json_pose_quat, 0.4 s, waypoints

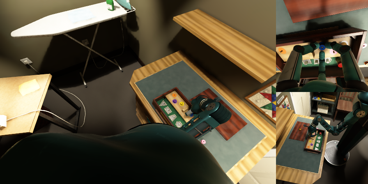R 445 -154 68, 7 0 -100, -96 -27 -7, 21, tips 0 -18 153, 16 9 152, -18 10 152. Base. Camera 92 29 703, 47 22 -86, 43 -90 0
{"arm": {"position": [0.445, -0.154, 0.068], "rotation": [0.021, -0.797, 0.602, -0.026], "gripper": 0.021, "thumb": [0.000, -0.018, 0.153], "index": [0.016, 0.009, 0.152], "middle": [-0.018, 0.010, 0.152]}, "base": [0.000, 0.000, 0.000]}

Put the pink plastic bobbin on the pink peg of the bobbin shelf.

{"arm": {"position": [0.405, -0.190, 0.100], "rotation": [0.018, -0.771, 0.636, -0.032], "gripper": 0.033, "thumb": [0.000, -0.025, 0.153], "index": [0.021, 0.012, 0.152], "middle": [-0.022, 0.013, 0.152]}}
